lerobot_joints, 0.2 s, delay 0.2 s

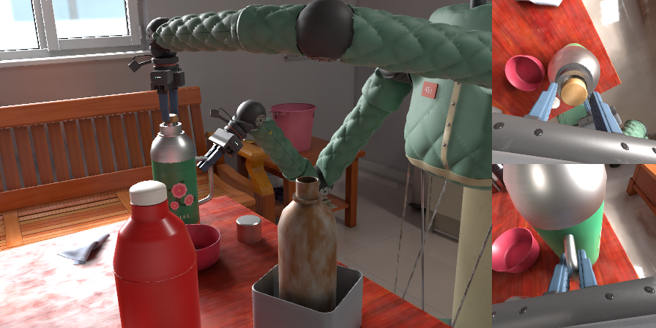R joints 15 29 -8 129 -158 85 20, 734 -301 167, 78 8 -62, 9 -100 0, 13. L joints 103 -5 -97 65 -75 88 34, 819 -294 329, 0 0 -100, -57 -82 0, 52. Torso joints 620. Base. Camera 1090 975 573, -34 -89 -29, -93 37 -4
{"right_j1.pos": 15.2, "right_j2.pos": 29.3, "right_j3.pos": -8.0, "right_j4.pos": 129.4, "right_j5.pos": -158.3, "right_j6.pos": 85.2, "right_j7.pos": 20.2, "right_grip.pos": 12, "left_j1.pos": 103.3, "left_j2.pos": -4.5, "left_j3.pos": -96.8, "left_j4.pos": 65.1, "left_j5.pos": -75.0, "left_j6.pos": 88.3, "left_j7.pos": 33.7, "left_grip.pos": 47, "t1.pos": 619.6, "forward.pos": 0.0, "left.pos": 0.0, "turn_left.pos": 0.0}

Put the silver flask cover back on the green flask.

{"right_j1.pos": 15.2, "right_j2.pos": 29.4, "right_j3.pos": -8.1, "right_j4.pos": 129.4, "right_j5.pos": -158.3, "right_j6.pos": 85.2, "right_j7.pos": 20.0, "right_grip.pos": 0, "left_j1.pos": 104.2, "left_j2.pos": -4.7, "left_j3.pos": -96.2, "left_j4.pos": 64.5, "left_j5.pos": -74.4, "left_j6.pos": 89.3, "left_j7.pos": 33.3, "left_grip.pos": 47, "t1.pos": 619.5, "forward.pos": 0.0, "left.pos": 0.0, "turn_left.pos": 0.0}
